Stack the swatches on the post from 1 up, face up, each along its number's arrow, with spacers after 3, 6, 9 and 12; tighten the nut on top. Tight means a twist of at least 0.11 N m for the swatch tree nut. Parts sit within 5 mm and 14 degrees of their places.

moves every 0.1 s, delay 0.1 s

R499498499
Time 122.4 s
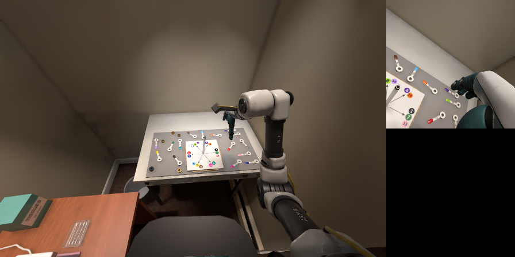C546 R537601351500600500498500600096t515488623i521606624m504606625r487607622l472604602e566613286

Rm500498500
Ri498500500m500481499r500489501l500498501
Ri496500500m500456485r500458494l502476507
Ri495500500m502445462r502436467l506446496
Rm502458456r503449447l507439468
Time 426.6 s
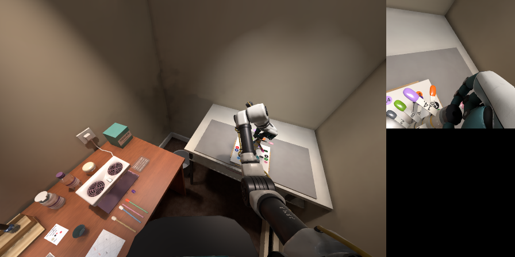C546 R592636366499600500600501506011t517529606i518564607m507545562r490543555l478542551e553613289

R499498498500525499500
hold
hold
hold
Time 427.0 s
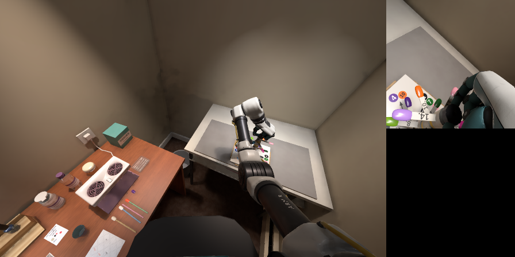C546 R592635365500600500595500467011t517529606i518564608m507545562r490543555l478542551e551606297

Rt501503499i501496499
Rt500501500i500499500
Rt500498500i500501500
Rt499496500i499503500
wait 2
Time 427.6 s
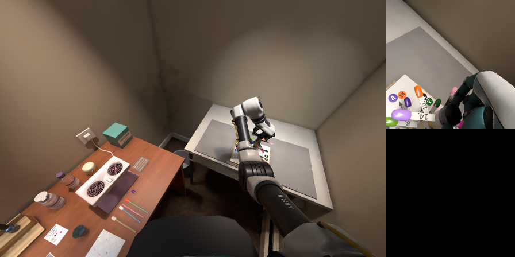C546 R592635365500600500595500468014t517526607i517566608m507545562r490543555l478542551e551606297

R499498500500494500500i500501500m500500501
R499498500500478500500t500501500m500499505r500499502l500500503
R499498499500460500500i500501500m500498507r500498506l501498505
R500499498500447500500m500498508r500498504l501497506
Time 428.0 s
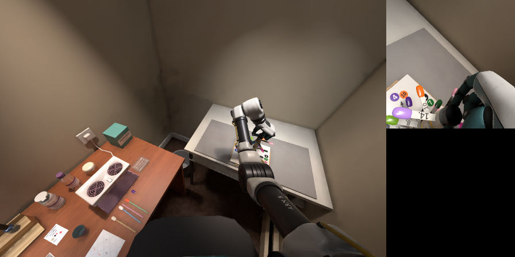C546 R592636365500600500597500477017t516524607i517568608m507544564r490543556l478542551e551608295

R501498499500443500500m500500506r500498506l501499503
R501498499501441500500m500501504r500499505l500500502
R500498500501440500500m500501503l500500502
R499498500501440500500
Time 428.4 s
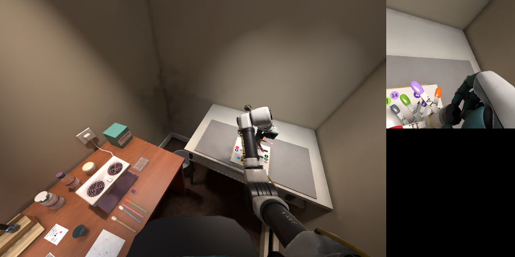C546 R593636366500600499588501547016t517525607i517568608m507543572r490540563l478540557e557619282

R499498501501441500500r500500502
R499498501500440500500l501500501
R499498501500440501500
R499497500500441501500
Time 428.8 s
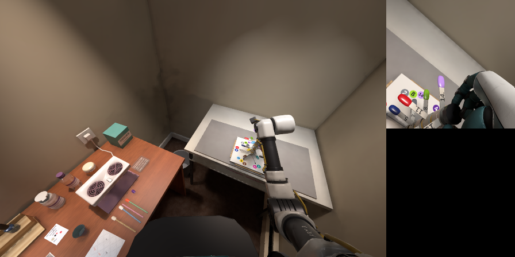C546 R592636366501600499529500596016t517525607i517568608m507544574r490540566l478540559e575620271

R499497500500441502500l500499501
R498497500500442502500
R498497501500442502500
R498498501500443501500
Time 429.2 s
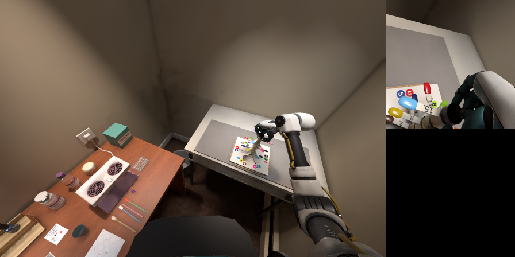C546 R592636367501600499454501589016t517525607i517569608m507544574r490540566l478539560e588610272

R498497501500444501500
R498498499500450501500
R498497499501456501500
R497497498500467500500
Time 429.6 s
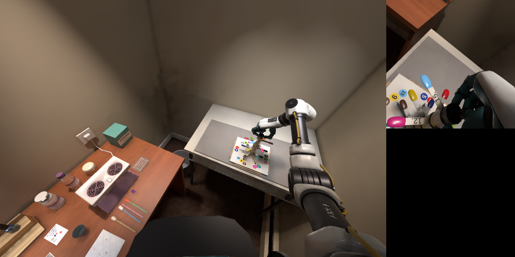C546 R592636367500600500407500536016t517525607i517569608m507544574r490540566l478539560e585598289

R497496498500481500500
hold
Rt501500500
Ri501495500
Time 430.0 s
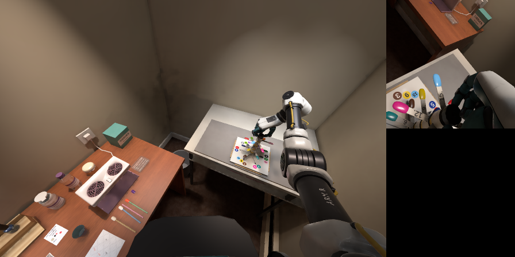C546 R592636367500600500400500507016t517525607i517569608m507544574r490540566l478539560e580589298

hold
Ri501495500
Rt500503499i500499499r500500499l501500499
Rt500505498i500497497m500500497r500500497l501501498
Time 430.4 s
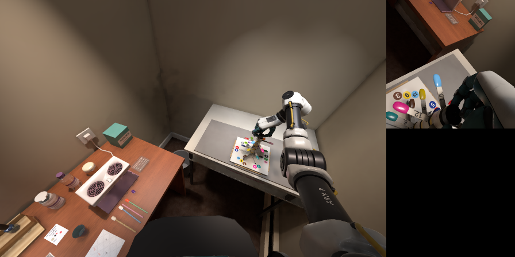C546 R591635367500600500400500507014t517525607i518565609m507544574r490540566l478539560e580589299

Rt500507498i500496497l501500497
R500498498500506500500t500505498m500500497r500500497l501500497
R500498498500519500500t500505498i501494498m500500497r500500497l501500497
R500498498500530499500m500500497r500500497
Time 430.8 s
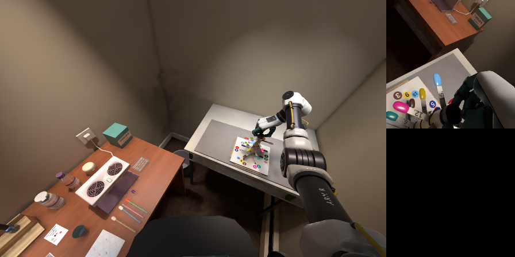C546 R592636367500600500400500509012t518527606i517565607m507544571r490540564l479539557e580589298

R500498498501541499500t500505499m500500497r500500497l500500498
R500498498501550500500t501505499i501494498m500500497r500500497l500500498
R500498498501556501500m500500497l500500498
R500498498501557501500m500500497r500501497l500501498
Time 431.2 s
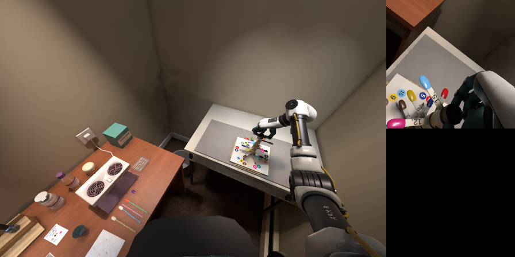C546 R592636367501600500417501555011t517528606i518565607m507544568r490540560l479539554e588602283

R499498498500558500500
R499498498500560500500m500501497l500501499
R499498498501561500500
R499498498501561500500r500501499l500501499
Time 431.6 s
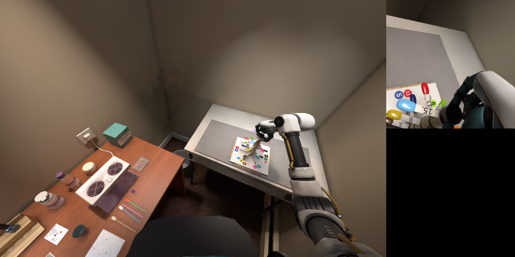C546 R592636366500600499477501597011t517528606i518565607m507544564r490541557l478540552e586613270

R498498498501561499500
R498498498500561499500
R498498498499561499500r500501499
R498498498499561499500
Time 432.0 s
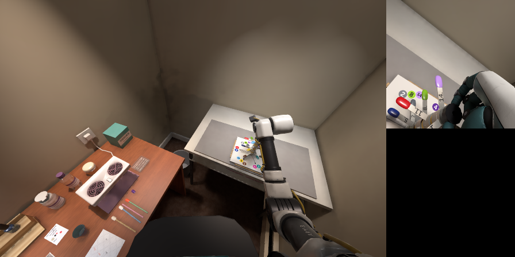C546 R592636366499600500554500584012t517528606i518565607m507545563r490541557l478541551e568621273

R498498498499561499500
R498498498499560499500
R498497499499557499500
R498497499499550499500i501495498r499501500l500501500
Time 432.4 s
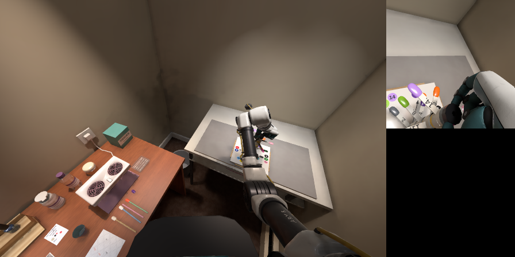C546 R592636365499600500598501520012t517528606i518565607m507545563r490542556l478541551e554616286

R498497499500538499500
R499497498500521499500i501494498
R499497498500508500500i501495498
Rt500502498i500497499
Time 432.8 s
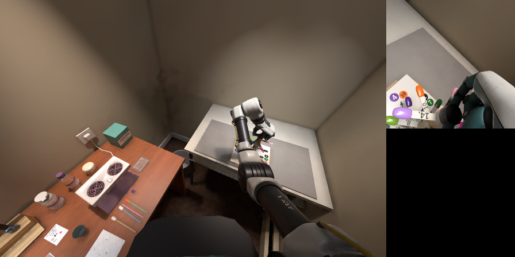C546 R592636365500600500595500469012t517528607i518565608m507545563r490543556l478542551e550606296

Rt500503498m500500501l501499500
Rt500502499i500498499r500500501
Rt500501500i500499500r500500501l500500501
Rt500499500i500501500m500500499r500500499l500501500
Rt499497500i500503500m500500499r500500499
hold
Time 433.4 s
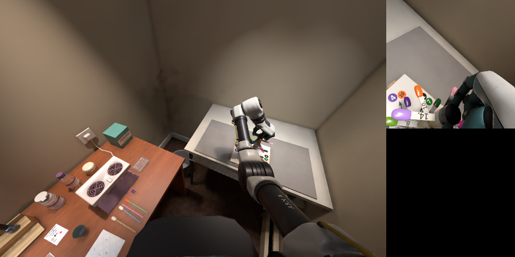C546 R592635365500600500595500468013t517527607i517566608m507545563r490543556l478542551e550606297

hold
R499499499500498500500t500499500
R499499500500483500500
R500499499500465500500
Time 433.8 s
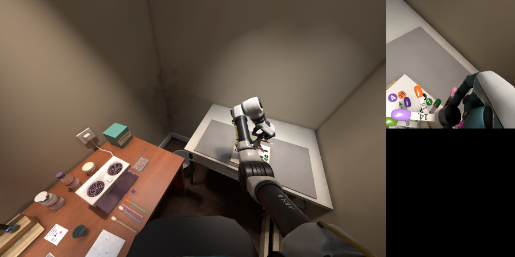C546 R592635365500600499595500470017t517525607i518568608m507545563r490543556l478542551e550606297

R500498499501450500500t500501500m500499504r500499502l500499501
R501498498501444500500m500498507r500498506l501498505
R500498499501441500500m500499509l501496505
R500498500500441500500r500499503l501498505
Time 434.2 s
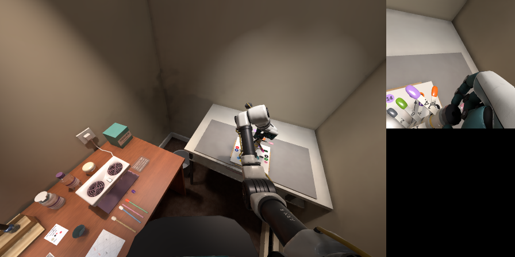C546 R592636365500600500594500533016t517525607i518568608m507543568r490541560l478541554e554616286

R499498501500441500500m500501504r500500502l500500503
R500498501500440500500m500500502r500500502l500500503
R499498500501440500500
R499498500501440501500m500500501r500500502
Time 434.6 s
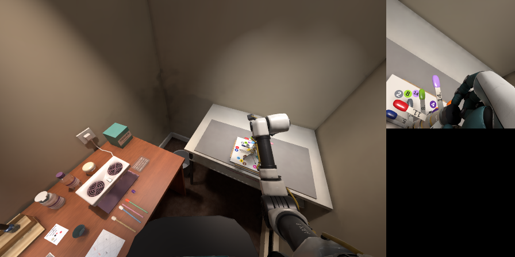C546 R593636366501600499544501590015t517525607i518568608m507543573r490541563l478539559e568621274

R498498500500440501500r500500502l501500501
R499498501500440501500
R499498501500441502500
R499497501500443502500
